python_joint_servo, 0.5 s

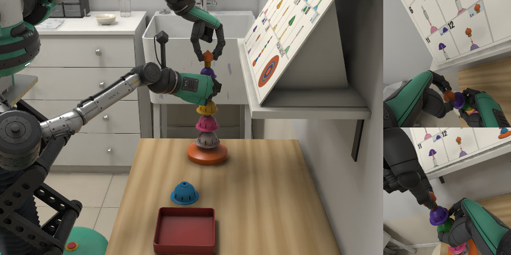R joints 46 35 -51 104 28 -41 96, 586 2 211, 23 81 -54, 96 -26 1, 23, tips 16 20 125, 16 71 126, 6 45 63, -10 43 56, -22 42 51. L joints 108 14 -94 81 64 -91 91, 586 6 306, 0 -1 -100, -90 -44 0, 21, tips 15 -28 124, 23 -65 125, 5 -65 125, -10 -42 56, -22 -42 51. Torso joints 256. Base. Camera 590 -1102 653, -4 89 -45, 100 4 -1
right.servo_j([0.802, 0.618, -0.891, 1.818, 0.481, -0.717, 1.668])
right.gripper.move(0.023)
right.move_thumb(0.016, 0.020, 0.125)
right.move_index(0.016, 0.071, 0.126)
right.move_middle(0.006, 0.045, 0.063)
right.move_ring(-0.010, 0.043, 0.056)
right.move_little(-0.022, 0.042, 0.051)
left.servo_j([1.877, 0.249, -1.635, 1.407, 1.116, -1.595, 1.596])
left.gripper.move(0.021)
left.move_thumb(0.015, -0.028, 0.124)
left.move_index(0.023, -0.065, 0.125)
left.move_middle(0.005, -0.065, 0.125)
left.move_ring(-0.010, -0.042, 0.056)
left.move_little(-0.022, -0.042, 0.051)
torso.move(0.256)
base.move(0.000, 0.000, 0.000)

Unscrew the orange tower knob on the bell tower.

right.servo_j([0.797, 0.612, -0.899, 1.801, 0.477, -0.711, 1.664])
right.gripper.move(0.008)
right.move_thumb(0.013, 0.041, 0.120)
right.move_index(0.018, 0.050, 0.119)
right.move_ring(-0.010, 0.044, 0.055)
left.servo_j([1.832, -0.162, -1.646, 0.730, 1.199, -1.991, 2.106])
left.gripper.move(0.007)
left.move_thumb(0.015, -0.039, 0.121)
left.move_index(0.023, -0.060, 0.123)
left.move_middle(0.006, -0.059, 0.123)
left.move_ring(-0.011, -0.043, 0.056)
torso.move(0.258)
